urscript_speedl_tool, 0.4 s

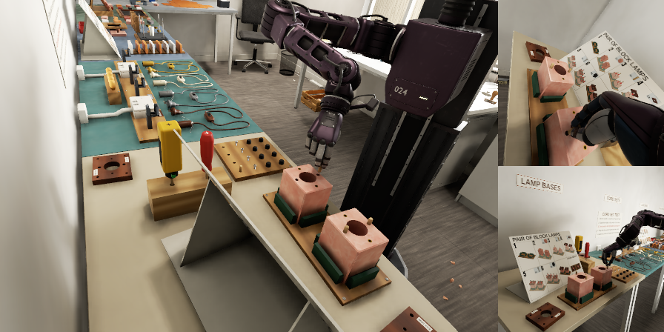R 211 371 572, 0 100 0, -41 0 -91, 0, tips 13 32 105, 20 45 106, 5 46 105, -9 34 52, -18 34 47. Base. Camera 519, 6 57 82, 99 -10 0

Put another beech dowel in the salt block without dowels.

speedl(in_tool([0.000, 0.001, 0.025, 0.00, 0.00, 0.00]), a=5)
rq_move(255)
set_thumb([0.000, 0.000, 0.000])
set_index([0.000, 0.000, 0.000])
set_middle([0.000, 0.000, 0.000])
set_ring([0.000, 0.000, 0.000])
set_little([0.000, 0.000, 0.000])
set_base([0.000, 0.000, 0.000])
